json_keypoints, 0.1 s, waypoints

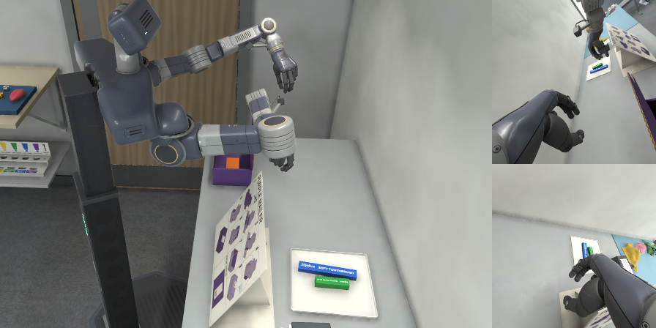R 465 -171 1064, -1 19 -98, 44 -88 -17, 36, tips 15 22 124, 24 72 125, 6 72 125, -10 40 66, -22 39 60. L 654 133 1165, 10 -17 -98, -1 98 -17, 29, tips 15 -25 124, 24 -69 125, 7 -69 125, -10 -40 66, -22 -40 59. Base. Camera -231 -1244 2001, 38 71 -60, 90 -44 4
{"right": {"points": [465.6, -193.5, 1182.2, 452.4, -146.6, 1069.1, 476.9, -195.6, 1059.6], "thumb": [14.7, 21.7, 124.0], "index": [23.7, 72.5, 125.4], "middle": [6.5, 72.1, 125.3], "ring": [-9.7, 40.0, 65.9], "little": [-21.6, 38.8, 60.0]}, "left": {"points": [642.0, 153.7, 1282.4, 654.3, 157.2, 1160.5, 654.6, 108.7, 1169.1], "thumb": [15.1, -24.8, 123.8], "index": [24.1, -68.9, 125.2], "middle": [6.7, -69.1, 124.9], "ring": [-9.7, -39.9, 66.0], "little": [-21.6, -39.6, 59.4]}, "base": [0.0, 0.0, 0.000]}

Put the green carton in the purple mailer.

{"right": {"points": [476.0, -220.4, 1178.4, 464.1, -173.5, 1065.1, 486.7, -223.6, 1055.7], "thumb": [15.4, 22.3, 123.4], "index": [23.4, 72.6, 125.2], "middle": [6.4, 71.7, 125.6], "ring": [-9.8, 40.0, 65.7], "little": [-21.0, 39.3, 59.3]}, "left": {"points": [642.2, 154.0, 1282.6, 654.5, 157.3, 1160.8, 654.8, 109.2, 1169.3], "thumb": [15.2, -24.3, 124.0], "index": [24.0, -68.6, 125.1], "middle": [6.6, -69.1, 124.9], "ring": [-9.8, -39.9, 66.0], "little": [-21.4, -39.6, 59.6]}, "base": [-0.2, 0.2, 0.000]}
